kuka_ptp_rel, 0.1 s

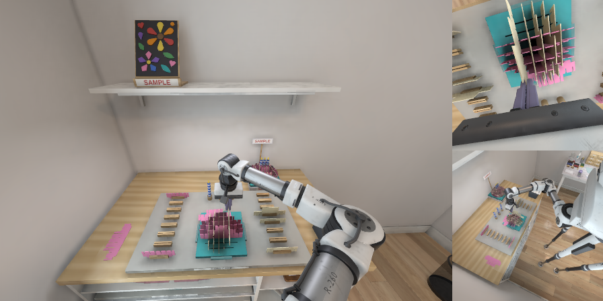R joints 59 92 -87 110 -87 92 -129, 710 -29 122, 1 1 -100, 0 100 1, 0. Torso joints 678. Base. Camera 261 -3 656, 87 -3 -49, -4 -100 0

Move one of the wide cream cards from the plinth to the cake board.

PTP_REL {A1 0.21, A2 1.06, A3 1.42, A4 -0.34, A5 1.49, A6 0.91, A7 0.20}
GRIP(0.0)
